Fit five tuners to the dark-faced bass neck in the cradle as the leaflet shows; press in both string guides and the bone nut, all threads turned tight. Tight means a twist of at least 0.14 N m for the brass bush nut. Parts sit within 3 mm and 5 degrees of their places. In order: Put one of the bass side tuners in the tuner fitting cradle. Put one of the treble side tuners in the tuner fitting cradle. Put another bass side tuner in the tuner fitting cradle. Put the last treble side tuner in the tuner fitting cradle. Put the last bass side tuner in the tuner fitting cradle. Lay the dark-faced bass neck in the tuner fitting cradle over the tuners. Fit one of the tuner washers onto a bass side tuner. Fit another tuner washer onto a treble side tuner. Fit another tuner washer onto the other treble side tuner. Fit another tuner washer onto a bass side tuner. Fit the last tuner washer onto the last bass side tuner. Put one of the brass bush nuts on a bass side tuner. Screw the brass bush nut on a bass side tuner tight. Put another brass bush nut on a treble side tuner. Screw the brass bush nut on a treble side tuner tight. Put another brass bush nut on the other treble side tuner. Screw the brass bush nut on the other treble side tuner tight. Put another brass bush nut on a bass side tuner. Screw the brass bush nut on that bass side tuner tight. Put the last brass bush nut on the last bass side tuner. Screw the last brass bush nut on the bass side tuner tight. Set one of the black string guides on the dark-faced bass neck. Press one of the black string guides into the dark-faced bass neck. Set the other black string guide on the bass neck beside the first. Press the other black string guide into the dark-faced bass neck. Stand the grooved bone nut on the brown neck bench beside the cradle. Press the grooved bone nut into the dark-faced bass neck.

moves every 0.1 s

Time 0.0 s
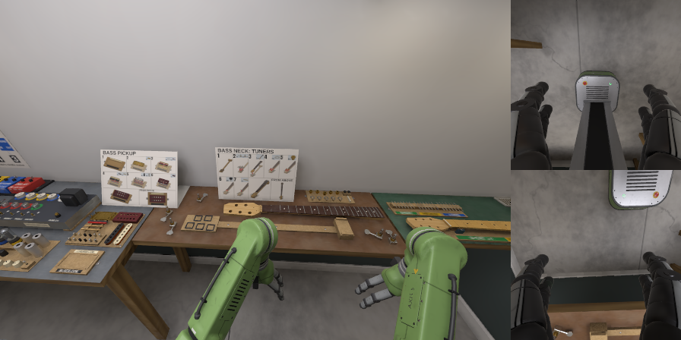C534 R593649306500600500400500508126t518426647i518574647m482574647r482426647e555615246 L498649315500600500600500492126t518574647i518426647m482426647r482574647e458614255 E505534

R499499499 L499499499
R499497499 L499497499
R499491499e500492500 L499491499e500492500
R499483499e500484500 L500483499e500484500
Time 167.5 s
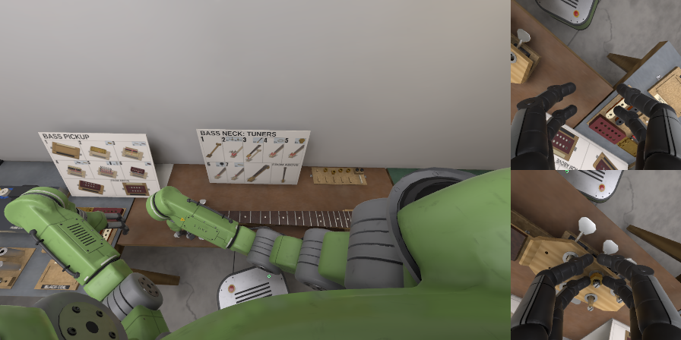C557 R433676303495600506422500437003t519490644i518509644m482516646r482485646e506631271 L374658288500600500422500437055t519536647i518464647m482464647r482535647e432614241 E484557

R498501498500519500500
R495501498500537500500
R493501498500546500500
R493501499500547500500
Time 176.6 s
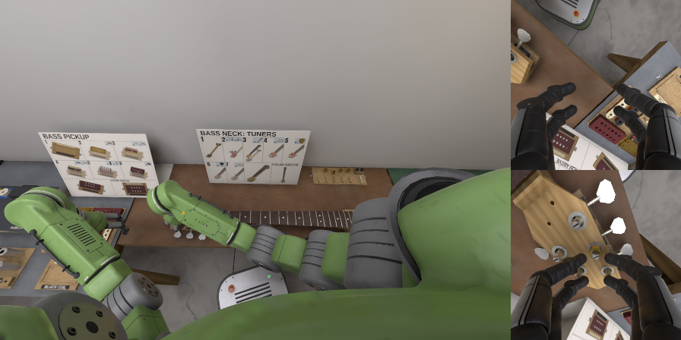C557 R426672308482598509459500409024t518480647i518520647m482519646r482481646e506628272 L374658288500600500422500437055t519536647i518464647m482464647r482535647e432614241 E484557

R500499493500445500500
R500499493500445501500
R502500493500444501500
R503499493500444500500
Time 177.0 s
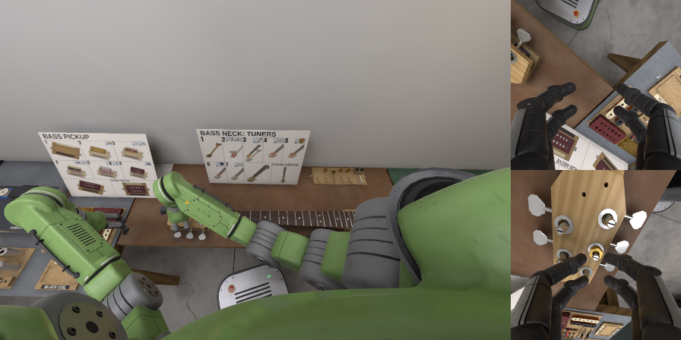C557 R426672305481598492539500408024t518480647i518520647m482519646r482481646e506627275 L374658288500600500422500437055t519536647i518464647m482464647r482535647e432614241 E484557

R504499494500445500500
R505499495500445500500
R507499495500444500500
R507498497500444500500
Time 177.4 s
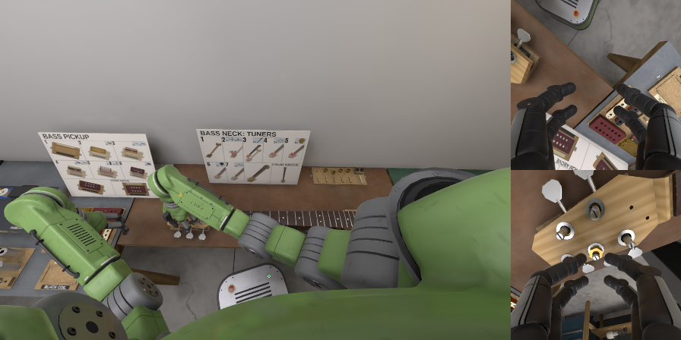C557 R428672302493598481594500465024t518480647i518520647m482519646r482481646e501621278 L374658288500600500422500437055t519536647i518464647m482464647r482535647e432614241 E484557

R508499498500445500500
R508499499500445500500
R508500500500444500500
R507499502500444500500
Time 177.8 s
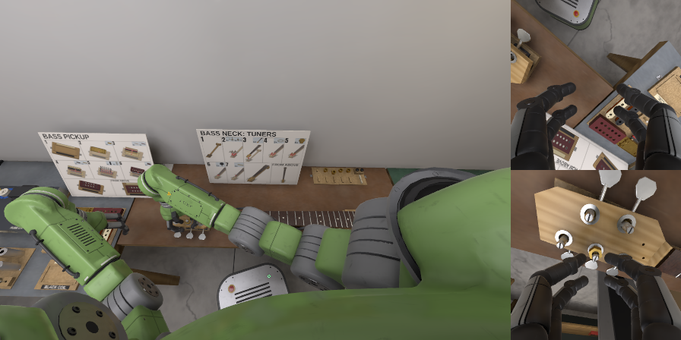C557 R432672303509598481590500544024t518480647i518520647m482519646r482481646e496614280 L374658288500600500422500437055t519536647i518464647m482464647r482535647e432614241 E484557

R507499503500444500500
R506499504500444500500
R504502505500444501500
R503505505500448501500
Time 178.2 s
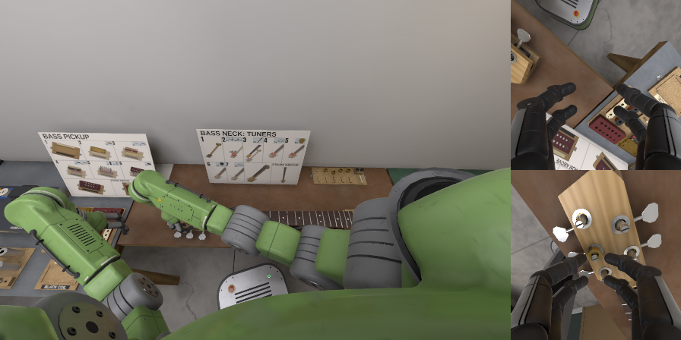C557 R434672305520598493529501596024t518480647i518520647m482519646r482481646e493608279 L374658288500600500422500437055t519536647i518464647m482464647r482535647e433614241 E484557

R503508503500467500500
R502508500t500504499i500497500m500498500r500502500
R501506499t500506499i500495500m500495500r500504500
R501503500501500501500t500505500i500495500
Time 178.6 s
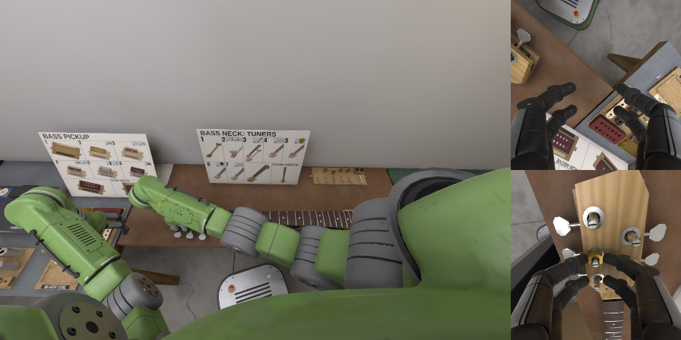C557 R434675306521598497511500599019t518483646i518518647m482518646r482482646e492608278 L374658288500600500422500437055t519536647i518464647m482464647r482535647e432614241 E484557

Rt500499500i500495500m500495500r500504500
R502500499500500500500t500502499i500497499m500498499r500502499
Rt500507497i500491496m500492497r500508497
Rt500512495i500485493m500487494r500513494
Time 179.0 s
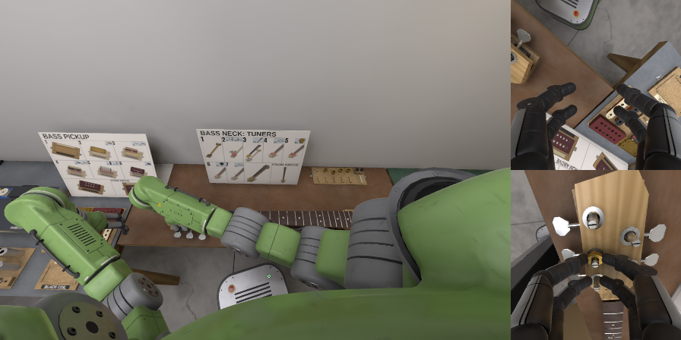C557 R434676306521598498510500599015t518484646i518515646m482511645r482489644e492609278 L374658288500600500422500437055t519536647i518464647m482464647r482535647e432614241 E484557

R501500499500504500500t500512496i500485494m500487495r500512495
R500499496500525500500t500512496i500484494r500508497
R500499494500547500500
R498500494500558500500
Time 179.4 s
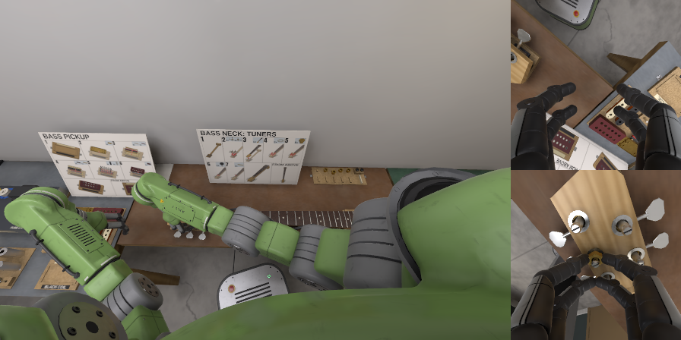C557 R433676304519598491544500590014t518485646i518515646m482505643r482493643e492610279 L374658288500600500422500437055t519536647i518464647m482464647r482535647e432614241 E484557

R497500494500559500500
R496500495500560500500
R495500497500560500500
R494500498500560500500
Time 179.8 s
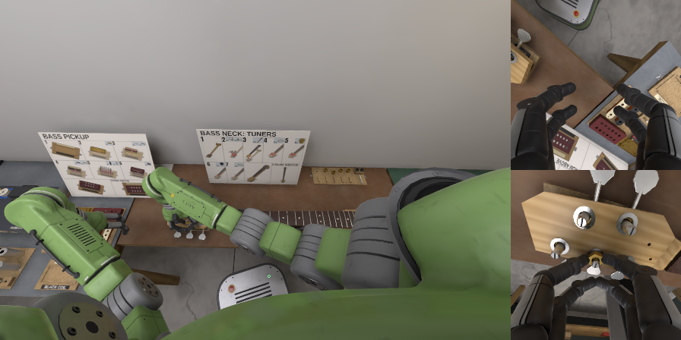C557 R431676302505598480597500524014t518485646i518515646m482506643r482493643e497616280 L374658288500600500422500437055t519536647i518464647m482464647r482535647e432614241 E484557

R494500499500560500500
R495500501500560500500
R495500503500561500500
R496500504500560500500
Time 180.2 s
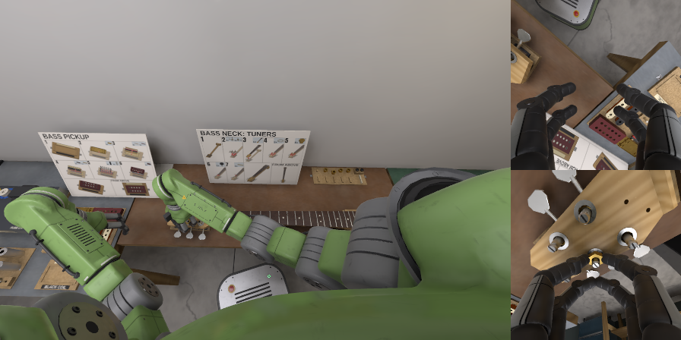C557 R427676303486598485573500432014t518485646i518515646m482506643r482493643e503624278 L374658288500600500422500437055t519536647i518464647m482464647r482535647e432614241 E484557

R497500505500560500500
R498500505500560500500
R499500506500560500500
R501500507500561500500
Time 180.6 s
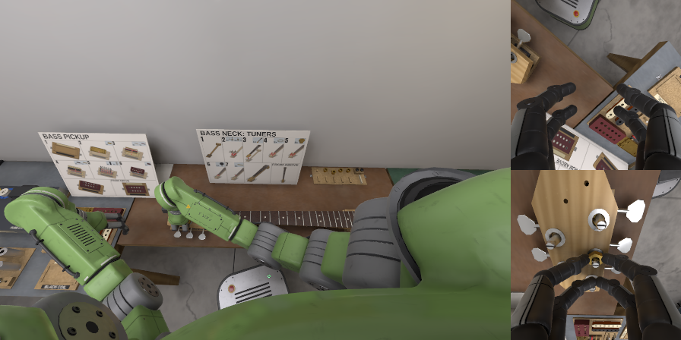C557 R426676306480598499505500400014t518485646i518515646m482506643r482493643e507628274 L374658288500600500422500437055t519536647i518464647m482464647r482535647e432614241 E484557

R502500506501561500500
R504500506501560500500
R505500505500560501500
R506500504500560501500
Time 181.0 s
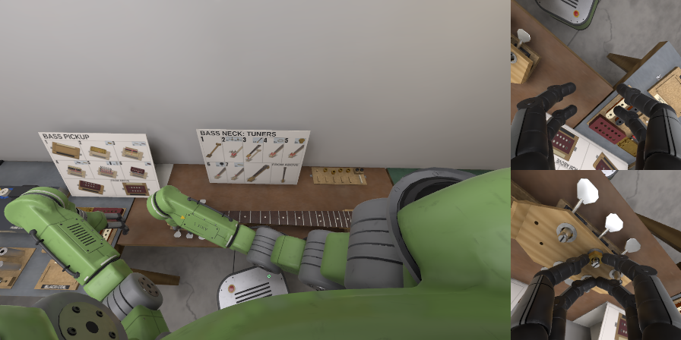C557 R427676309486598515426500433014t518485646i518515646m482506643r482493643e506629272 L374658289500600500422500437055t519536647i518464647m482464647r482535647e432614242 E484557

R507500503500560500500
R508500502500560500500
R508500500500560500500
R508500498500560500500
